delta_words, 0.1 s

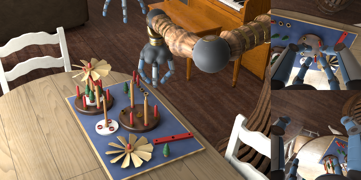R -83 744 1873, 0 100 0, 7 0 -100, 195, tips 0 -110 179, 109 0 179, 0 109 179, -109 0 179. L 64 832 1305, -1 100 0, 99 1 -12, 39, tips 0 29 178, 30 0 179, 0 -30 179, -30 0 179. Camera 1055, -2 56 83, 100 3 0

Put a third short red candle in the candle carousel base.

R down 1 tipaway 0t500500500 L right 1 up 11 away 45 cw 2 close 1t500500500i499500499m500501500r501500500
